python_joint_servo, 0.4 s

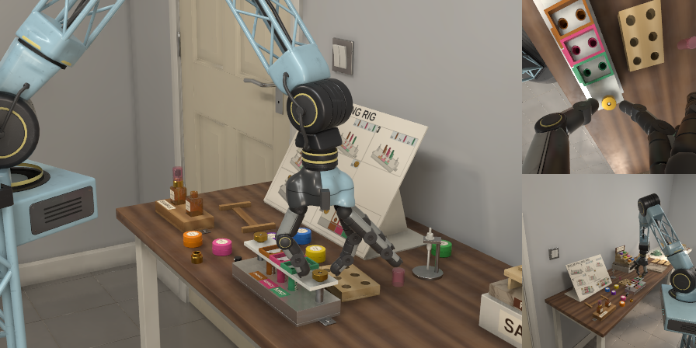R joints 33 35 -38 117 34 39 -46, 319 -521 902, 1 -2 -100, 68 -74 2, 35, tips 0 -30 176, 30 125 157, 0 28 178, -30 125 157. Torso joints 481. Base. Camera -732 -1222 1452, 75 59 -30, 62 -79 0
arm.servo_j([0.582, 0.608, -0.658, 2.035, 0.601, 0.673, -0.803])
arm.gripper.move(0.035)
arm.move_thumb(0.000, -0.030, 0.176)
arm.move_index(0.030, 0.125, 0.157)
arm.move_middle(0.000, 0.028, 0.178)
arm.move_ring(-0.030, 0.125, 0.157)
torso.move(0.481)
base.move(0.000, 0.000, 0.000)

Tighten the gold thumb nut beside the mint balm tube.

arm.servo_j([0.746, 0.559, -0.457, 2.031, 0.432, 0.631, -1.451])
arm.move_middle(0.000, 0.029, 0.178)
arm.move_ring(-0.030, 0.124, 0.158)
